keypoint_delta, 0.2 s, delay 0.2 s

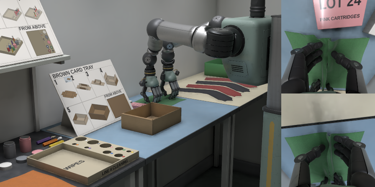R 150 630 2407, 2 100 -1, 79 -2 -61, 22, tips 0 -17 141, 23 23 145, 0 23 145, -23 23 145. L 46 631 2280, 2 100 -2, -79 2 61, 22, tips 0 17 141, 23 -23 145, 0 -23 145, -23 -23 144. Base. Camera 646, 0 25 97, 100 1 0

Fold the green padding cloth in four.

R500501500484501512517500487t500485504i500505502m500505502r500504502 L499502500485500512516499488t500513504i500495502m500495503r500495502 B500500500
